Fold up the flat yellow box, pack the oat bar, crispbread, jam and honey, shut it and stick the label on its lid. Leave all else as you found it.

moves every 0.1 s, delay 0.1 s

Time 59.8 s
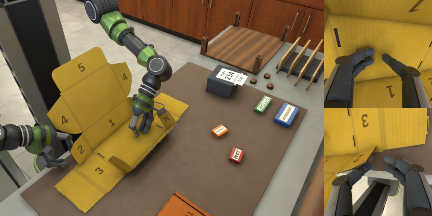C544 R427671365540590515444537426027t500478645i512522647m488522647e358598412 L481675399486597480443476422016t500517646i512484646m488484646e445597484

R550493503504481513500 Li500482505m500482505
R547491518501477513500
R541492532498474512500
R532496539494473511500 Lm500484505
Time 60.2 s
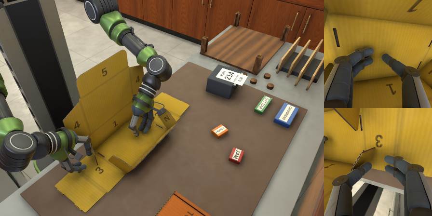C544 R443669367523594526457534416026t500478645i512522647m488522647e372595400 L481675399486597481443476422017t500517646i512482646m488482646e444597484

R521502542493473509500 Li500484505
R511508542493473508500 Lm500484505
R505509533494478505500t500499501
R502507520
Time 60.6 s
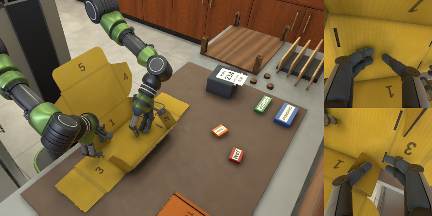C544 R449670380505597522482523404027t500478645i512522647m488522647e379593401 L481675399486597480443476422016t500517646i512484646m488484646e445597484

R499498500500501500500 Li500483505
R496487480505515497500
R487480465507525494500t500499500
R477480457508529491500
